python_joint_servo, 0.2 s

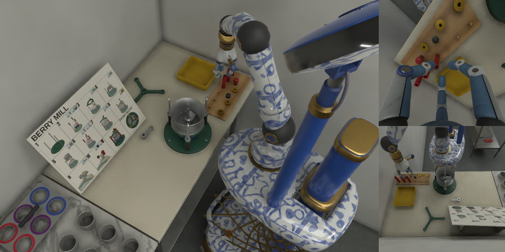R joints -6 24 -40 111 20 52 -70, 432 -189 126, 0 1 -100, 90 43 0, 31, tips 0 -24 147, 20 12 147, -20 12 147. Torso joints 556. Base. Camera -151 711 1222, 38 -44 -82, -75 -66 1
arm.servo_j([-0.097, 0.427, -0.696, 1.933, 0.348, 0.909, -1.218])
arm.gripper.move(0.031)
arm.move_thumb(0.000, -0.024, 0.147)
arm.move_index(0.020, 0.012, 0.147)
arm.move_middle(-0.020, 0.012, 0.147)
torso.move(0.556)
base.move(0.000, 0.000, 0.000)

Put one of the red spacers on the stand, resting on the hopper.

arm.servo_j([-0.050, 0.469, -0.693, 1.907, 0.382, 0.896, -1.216])
arm.move_middle(-0.021, 0.011, 0.147)
